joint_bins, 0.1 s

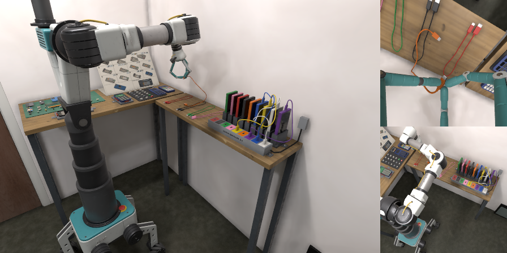R joints 97 7 -101 85 80 -77 -4, 674 96 979, 28 -1 -96, 10 99 2, 8, tips 0 -12 167, 8 6 165, -7 6 165. Torso joints 381. Base. Camera -181 -922 1358, 58 66 -47, 75 -66 0

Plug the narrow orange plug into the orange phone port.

125 129 128 131 128 128 128 0 128 128 128 128 128 128 128 128 128 128 128 128 128
